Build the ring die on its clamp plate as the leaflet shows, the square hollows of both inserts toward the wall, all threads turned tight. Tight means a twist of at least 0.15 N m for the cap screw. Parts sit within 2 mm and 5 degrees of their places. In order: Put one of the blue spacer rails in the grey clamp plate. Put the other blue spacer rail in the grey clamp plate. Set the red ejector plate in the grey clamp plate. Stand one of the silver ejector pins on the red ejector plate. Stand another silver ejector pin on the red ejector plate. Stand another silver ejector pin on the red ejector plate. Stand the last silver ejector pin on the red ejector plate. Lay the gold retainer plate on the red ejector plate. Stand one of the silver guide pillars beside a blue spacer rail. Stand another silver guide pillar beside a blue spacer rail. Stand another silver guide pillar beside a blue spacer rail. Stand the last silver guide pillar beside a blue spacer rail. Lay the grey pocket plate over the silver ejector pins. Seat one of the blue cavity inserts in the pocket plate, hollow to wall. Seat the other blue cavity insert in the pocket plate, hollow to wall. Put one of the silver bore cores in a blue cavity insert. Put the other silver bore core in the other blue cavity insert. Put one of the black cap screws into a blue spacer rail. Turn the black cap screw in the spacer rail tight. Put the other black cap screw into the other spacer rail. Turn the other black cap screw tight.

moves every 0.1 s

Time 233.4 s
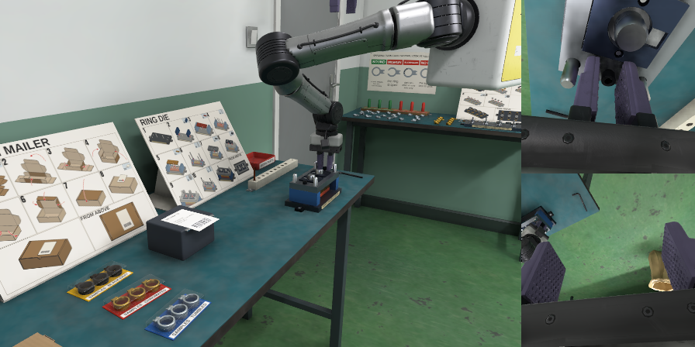C517 R581467677500600500572500569094e660436664 L555592572500600500407500536018e513504515

L500486501500489500500
L500485500500477500500
L500489500500465500500
L501494500500454500500
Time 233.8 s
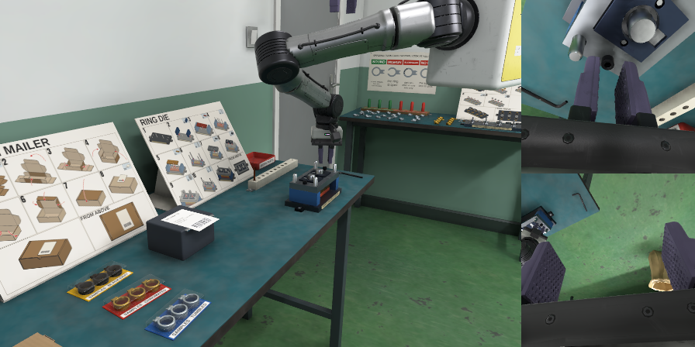C517 R581467677500600500572500569094e660436664 L555586572500600500400500498018e513504512

L500498500500446500500
L500500500500443500500e503511492
L500500500500442500500
L500500500500442500500
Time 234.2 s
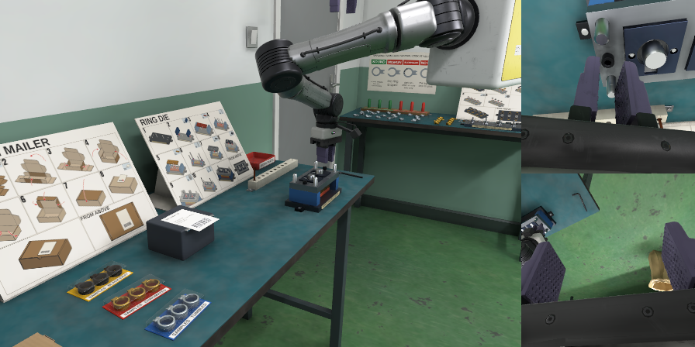C517 R581467677500600500572500569094e660436664 L555586572500600500433500426018e514508508

L500501500500441500500
L500500500500442500500
L500500500500442500500
L500500500499442500500
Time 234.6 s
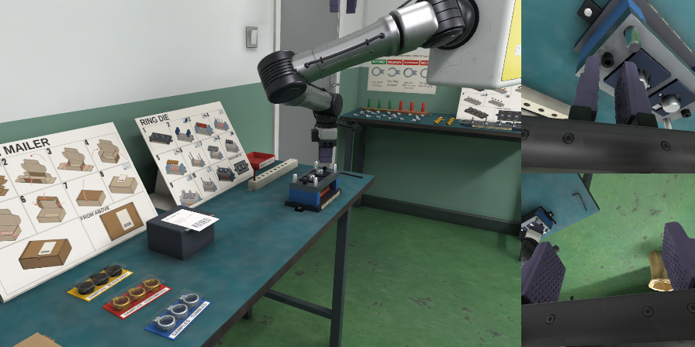C517 R581467677500600500572500569094e660436664 L555586572500600500499500400018e516514504

L501500500499442500500e504511495
L500500500500442501500
L500500500500442501500
L500500500500442500500
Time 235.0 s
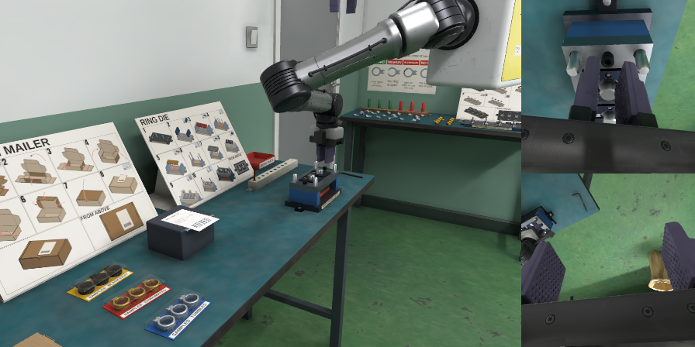C517 R581467677500600500572500569094e660436664 L555586572500600500580500441018e518520502

L500500500500442500500
L500500500500442500500e505510495
L500501500500442500500
L500500500500441500500
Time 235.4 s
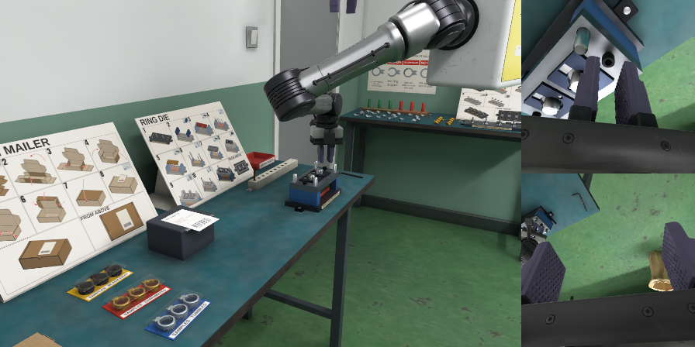C517 R581467677500600500572500569094e660436664 L555586572500600500600500509018e520524499

L500500500500441500500
L501500500500442501500
L500501500500442501500
L500500500500442500500e508512496
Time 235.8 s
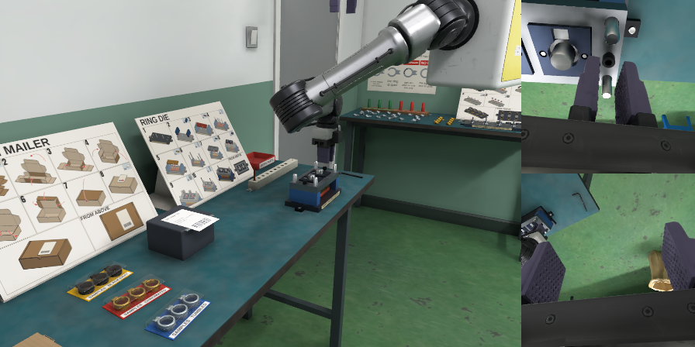C517 R581467677500600500572500569094e660436664 L555586572500600500551500586018e524531497

L500500500500442500500
L500500500500442500500
L501500500500442500500
L500500500500442500500e511514496
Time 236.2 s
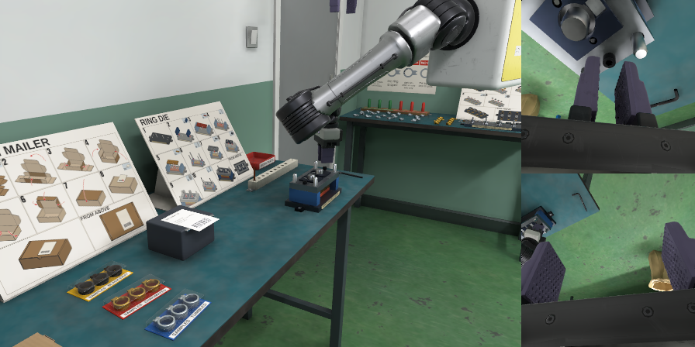C517 R581467677500600500572500569094e660436664 L555586572500600500470500595018e528537494

L500501500500443500500
L499502500500448501500
L500504500500457501500
L501510500500470500500
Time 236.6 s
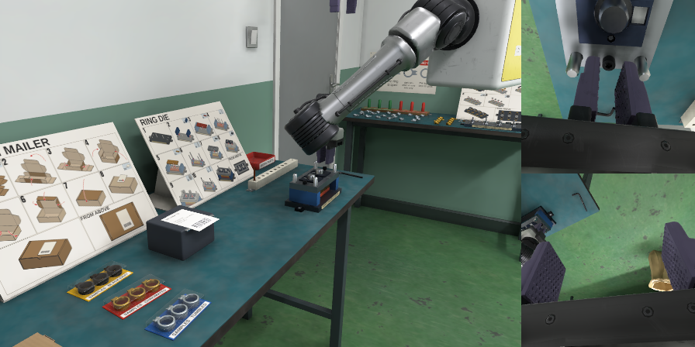C517 R581467677500600500572500569094e660436664 L555587572500600500416500555018e533543493

L500514500500482500500
L500513500
L500508500500498500482
L500504500e498498501
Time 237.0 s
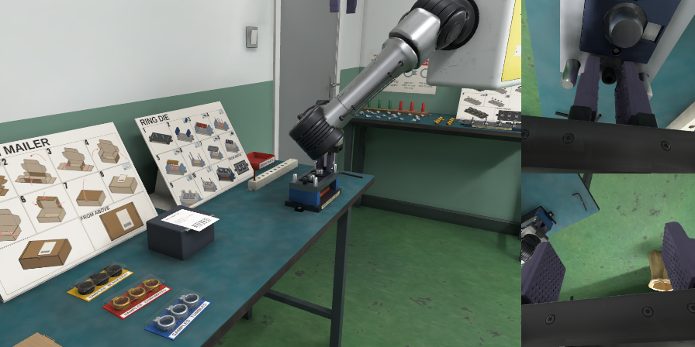C517 R581467677500600500572500569094e660436664 L555592572500600500411500545018e536546492

hold
hold
hold
hold
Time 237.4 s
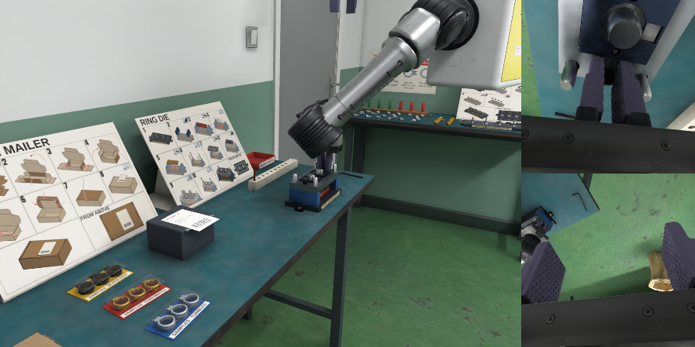C517 R581467677500600500572500569094e660436664 L555592572500600500411500545012e535545492

L501500500500502500500
L501500500500512500500
L501500500500525500500
L501500500500540500500
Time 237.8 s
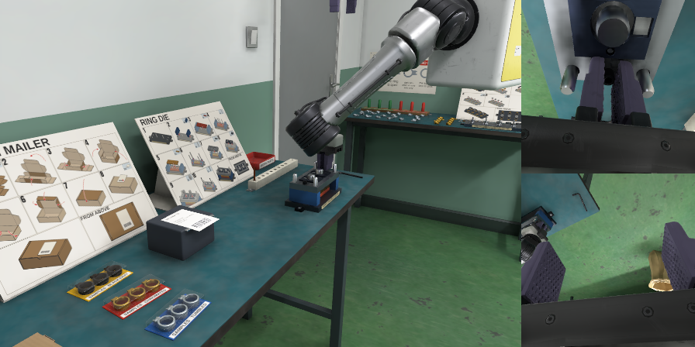C517 R580467677500600500572500569094e660436664 L555592572500600500424500565012e534544493

L501500500500552500500
L501500500500558500500e485482505
L501500500500559499500
L501500500500559499500
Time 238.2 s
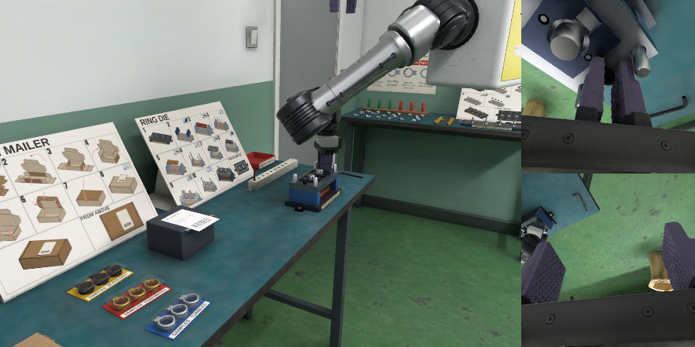C517 R580467677500600500572500569094e660436664 L555592572500600500496500600012e529537495

L501500499500558500500
L501500499500559500500
L501500499500559500500e489484508
L501500499499559499500
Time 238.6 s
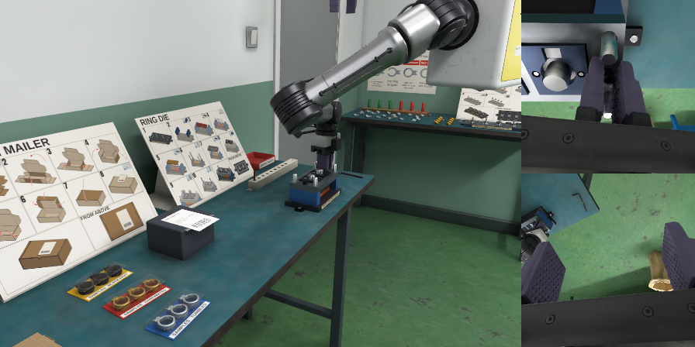C517 R581467677500600500572500569094e660436664 L555592572500600500564500577012e524531497

L501500499499559499500
L501500499500559500500
L501500499500559500500
L500500499500559500500e491484508
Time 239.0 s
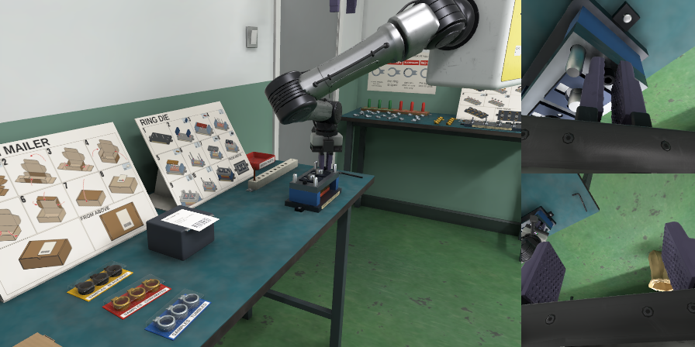C517 R581467677500600500572500569094e660436664 L555592572500600500600500492012e521526500

L500500499500559500500
L500500499500559500500
L500500499499559500500
L500500499499558500500
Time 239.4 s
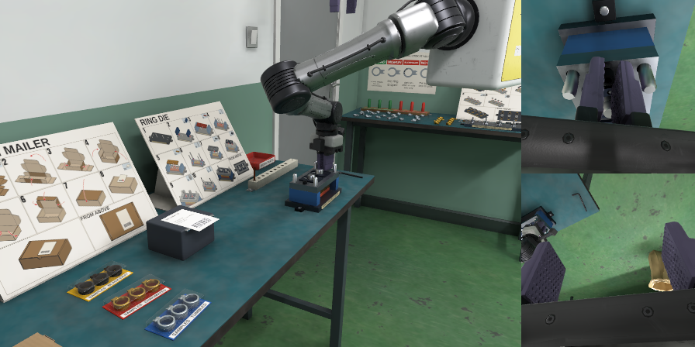C517 R581467677500600500572500569094e660436664 L555592572500600500560500420012e518520504

L500500499500559500500e494485510
L500500499500559500500
L499500499500559500500
L499500499500558500500
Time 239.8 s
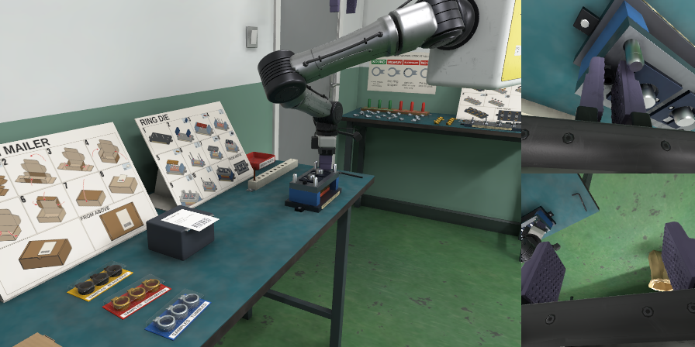C517 R581467677500600500572500569094e660436664 L555592572500600500480500402012e516514507

L499500499500559500500
L500500500500559500500e495484513
L500500500500559500500
L500500500500559500500
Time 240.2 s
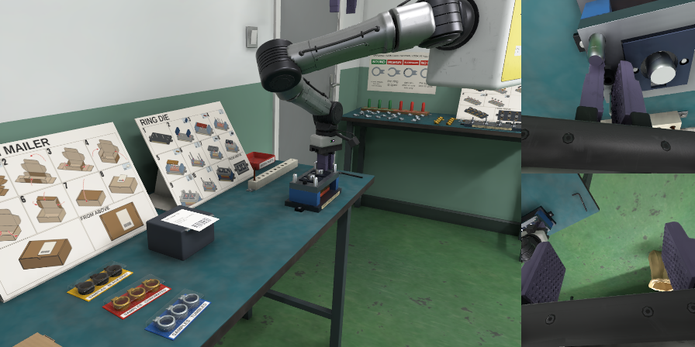C517 R581467677500600500572500569094e660436664 L555592572500600500413500450012e514508512

L500500500500559500500
L500500500500558500500
L500500500500556500500
L500500500500547500500
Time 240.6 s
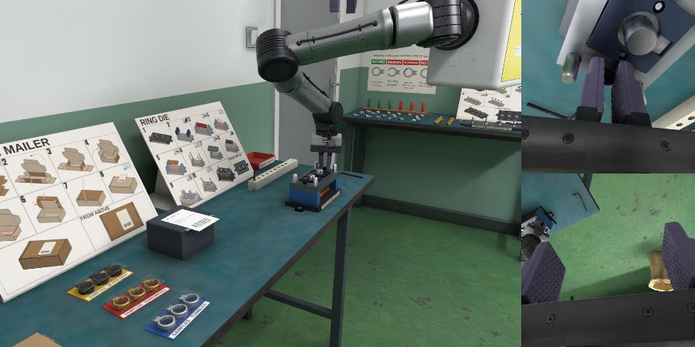C517 R581467677500600500572500569094e660436664 L555592572500600500402500520012e513502517

L500500500500535500500e499487512
L500500500500519500500
hold
hold
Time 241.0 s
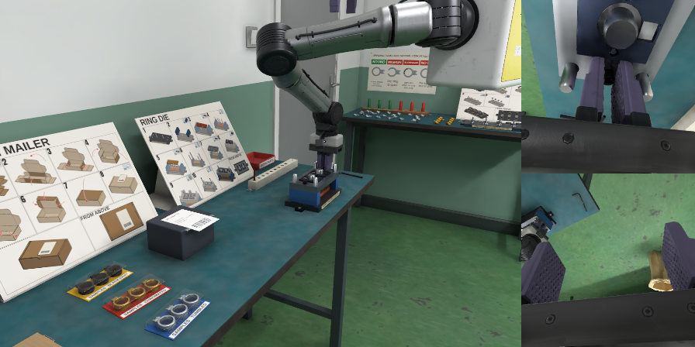C517 R581467677500600500572500569094e660436664 L555592572500600500414500551012e512499520

hold
L501500500500500500510
L501500500500500500507
hold
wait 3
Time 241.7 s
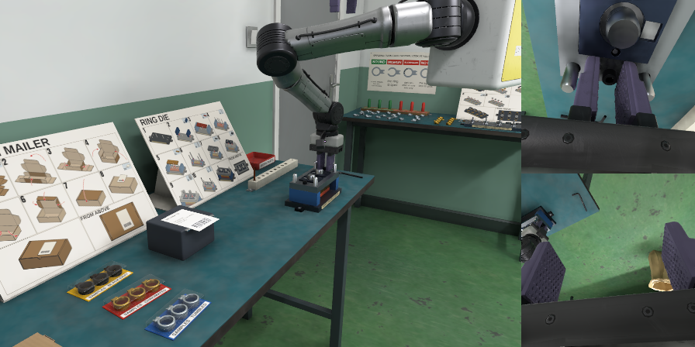C517 R581467677500600500572500569094e660436664 L555592572500600500414500550019e513499520

L499496500500497500500
L499488500500493500500
L500484500500483500500
L500486500500471500500
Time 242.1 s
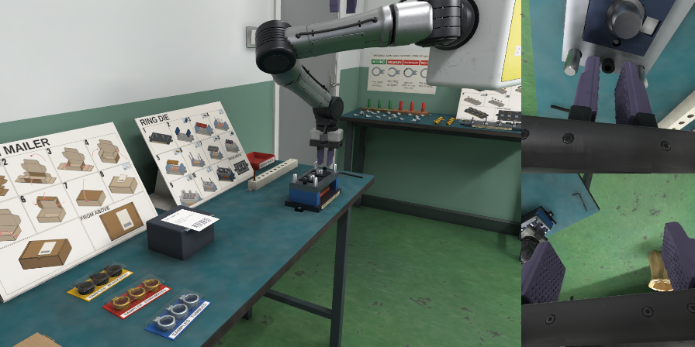C517 R581467677500600500572500569094e660436664 L555588572500600500408500540019e512497519

L500492500500458500500
L500496500500448500500
L500499500500442500500
L500500500500441500500
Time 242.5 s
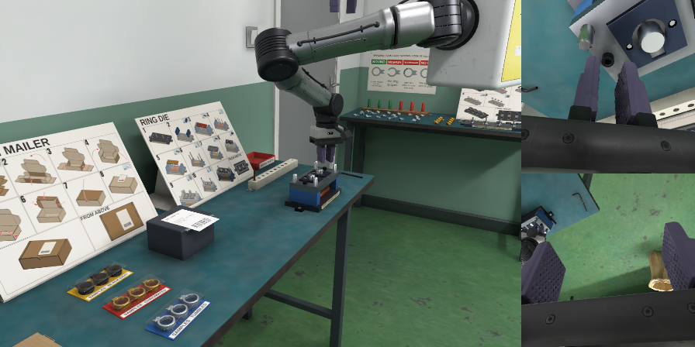C517 R581467677500600500572500569094e660436664 L555586572500600500408500461019e512502513

L500501500500441500500
L500500500500441500500
L500500499500440500500e503512491
L501500500500440500500
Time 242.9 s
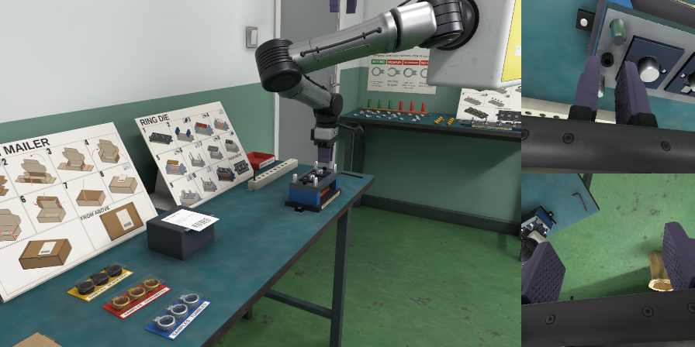C517 R581467677500600500572500569094e660436664 L555586572500600500468500405019e514508509

L500501500500440500500
L500501500500440500500
L500500499499440501500
L500500500500441501500e504511494
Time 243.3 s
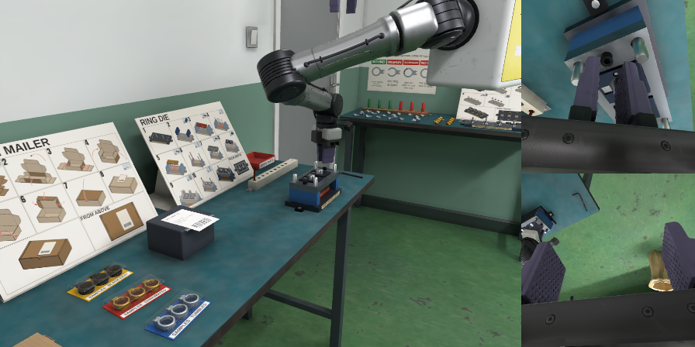C517 R581467677500600500572500569094e660436664 L555586572500600500551500414019e515514505

L500500501500441500500
L500500500500440500500
L500500500500440500500
L501500500500441500500
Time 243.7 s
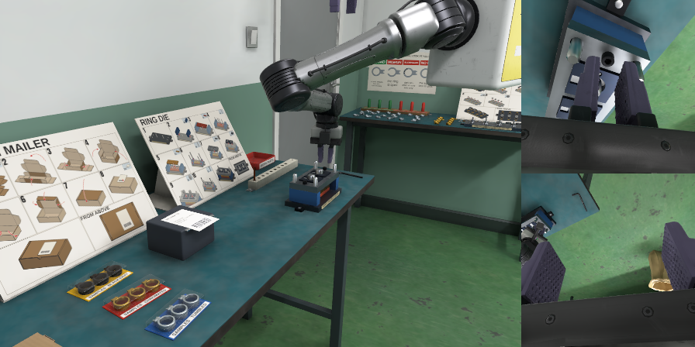C517 R581467677500600500572500569094e660436664 L555586572500600500598500482019e518519502

L500500500500441500500e506512494
L500500500500440500500
L500500500500440500500
L500501500500440500500
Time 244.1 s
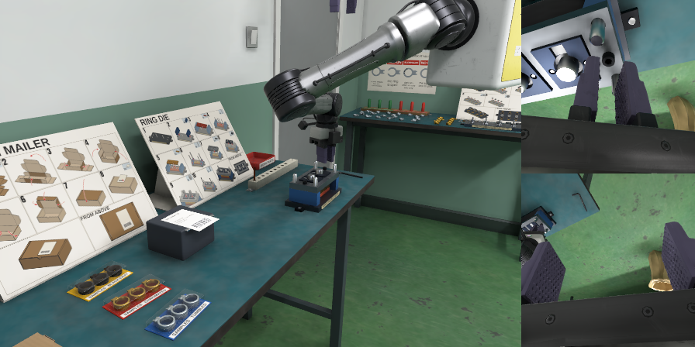C517 R581467677500600500572500569094e660436664 L555586572500600500578500563019e520525499

L500501500500441501500e507512495
L500500500500441501500
L501500500500440500500
L501500500500440500500
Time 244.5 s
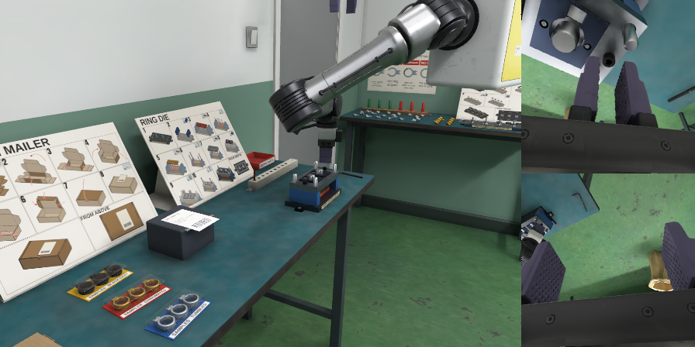C517 R581467677500600500572500569094e660436664 L555586572500600500503500600019e524530497

L500500500500440500500e509513495
L499500500500441500500
L499501500500444500500
L501503500500451500500
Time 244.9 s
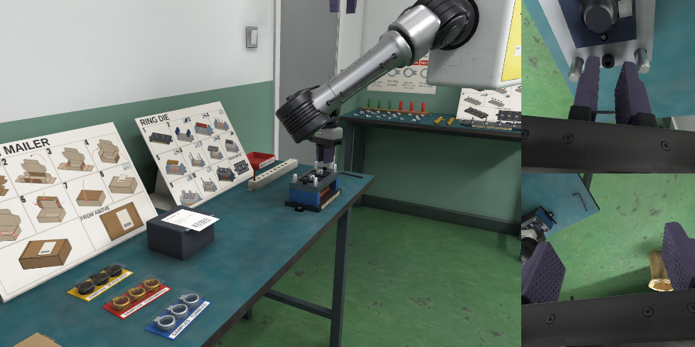C517 R581467677500600500572500569094e660436664 L555586572500600500436500577019e528536494

L501507500500463501500e508511498
L500512500500476501500e510512498
L499514500500487500500e512514497
L501512500
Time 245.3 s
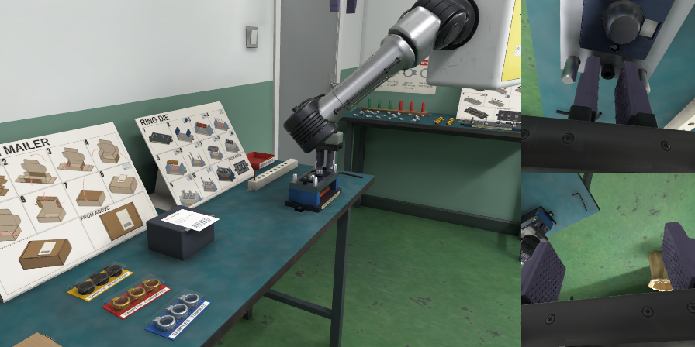C517 R581467677500600500572500569094e660436664 L555591572500600500411500545019e532542493

L501506500500499500481
L499502500
hold
hold
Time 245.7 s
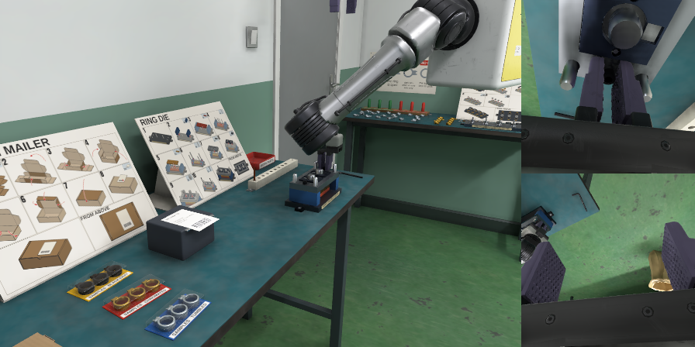C517 R581467677500600500572500569094e660436664 L555592572500600500411500545012e533543493

hold
hold
L501500500500507500500
L501500500500518500500
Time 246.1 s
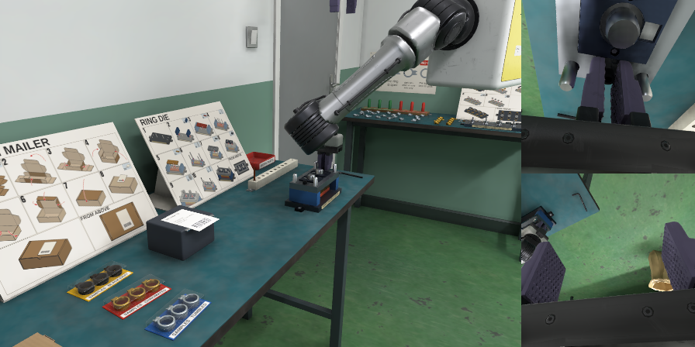C517 R580467677500600500572500569094e660436664 L555592572500600500414500551011e533543493

L501500500500533500500
L501500500500547500500
L501500500500555500500e487484506
L501500500500558500500
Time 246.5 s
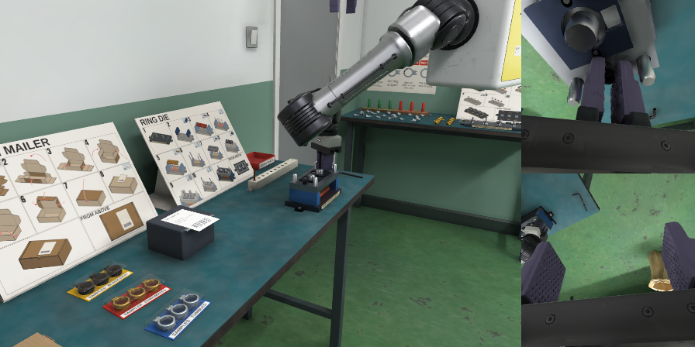C517 R580467677500600500572500569094e660436664 L555592572500600500465500594011e529538495

L501500500500559499500
L501500499500559499500
L501500499500559500500e489484507
L501500499500558500500
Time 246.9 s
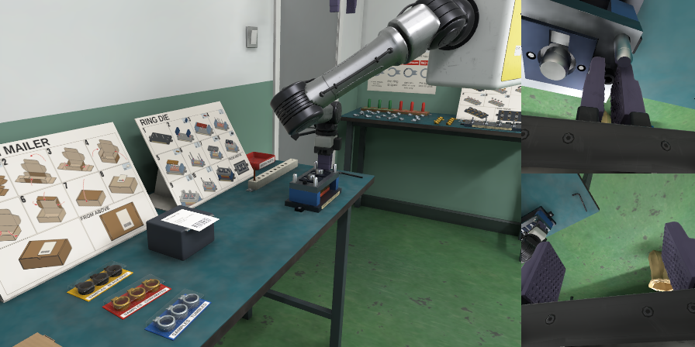C517 R580467677500600500572500569094e660436664 L555592572500600500547500588011e525532497

L501500499499558500500
L501500499499559500500
L501500499500559500500
L501500499500559499500e491484508
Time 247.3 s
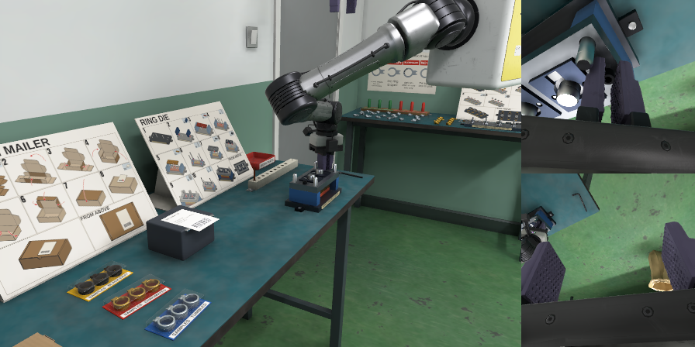C517 R580467677500600500572500569094e660436664 L555592572500600500594500534011e521527500

L500500499499559500500
L500500499499559500500
L500500499500559500500
L500500499500559500500
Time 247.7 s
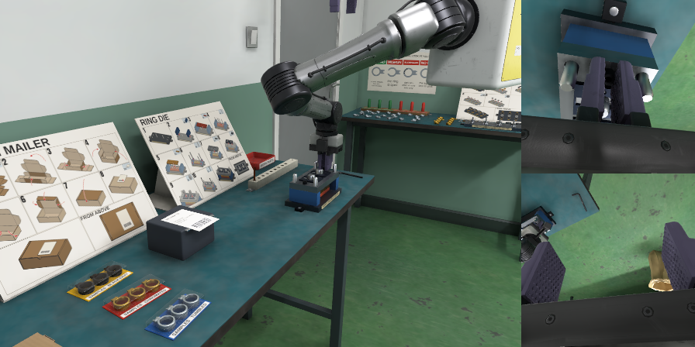C517 R581467677500600500572500569094e660436664 L555592572500600500582500443011e518521503

L500500499500559500500e493484510
L500500499500559500500
L500500499500558500500
L500500499500559500500
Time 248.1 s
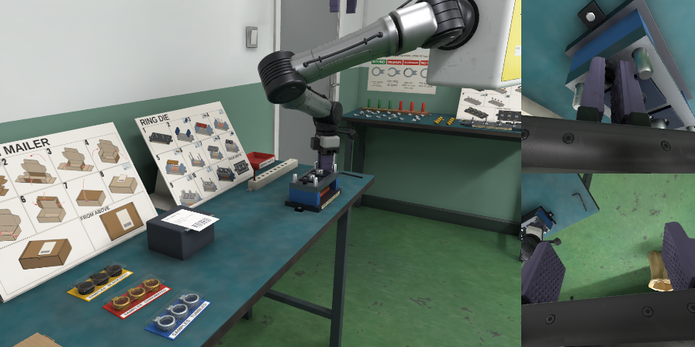C517 R581467677500600500572500569094e660436664 L555592572500600500512500401011e516515507

L500500499500559500500
L500500499500559500500
L500500500500558500500e495483513
L500500500500559500500
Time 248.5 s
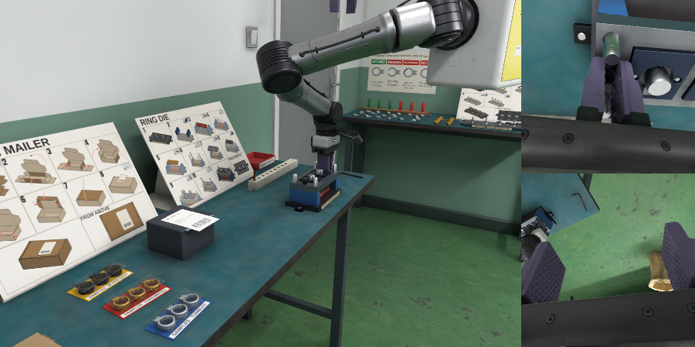C517 R581467677500600500572500569094e660436664 L555592572500600500442500418011e514509511

L500500500500559500500
L500500500500559500500
L500500500500559500500
L500500500500559500500
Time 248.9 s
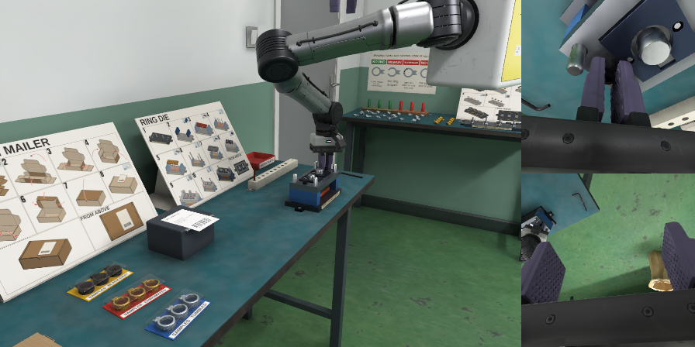C517 R581467677500600500572500569094e660436664 L555592572500600500400500500011e513503517

L500500500500553500500
L500500500500541500500
L500500500500526500500
L500499500500512500500
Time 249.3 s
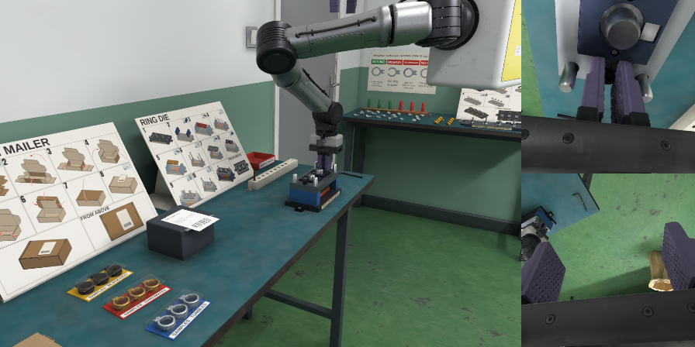C517 R581467677500600500572500569094e660436664 L555592572500600500413500550011e512498521

hold
hold
L500499500500500500510
L500499500500500500508
hold
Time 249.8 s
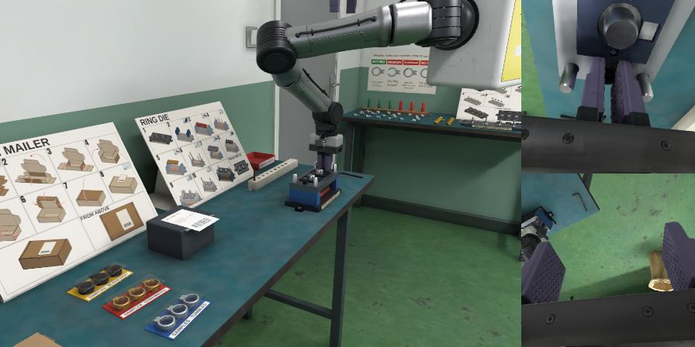C517 R581467677500600500572500569094e660436664 L555592572500600500414500551015e512498522

hold
L500499500500499500500
L500493500500495500500e499494500
L500486500500489500500
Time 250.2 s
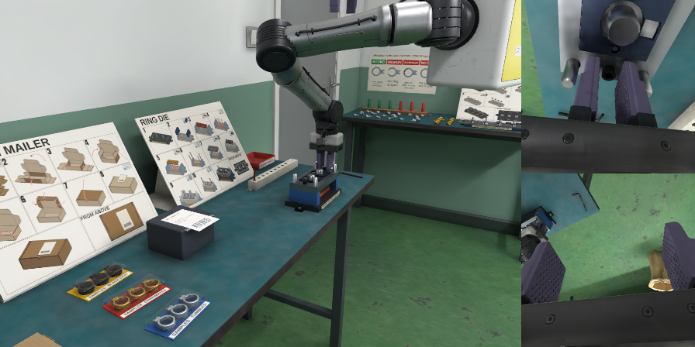C517 R581467677500600500572500569094e660436664 L555590572500600500411500546019e512497521

L500484500500477500500
L500488500500465500500
L501494500500454500500
L501498500500446500500
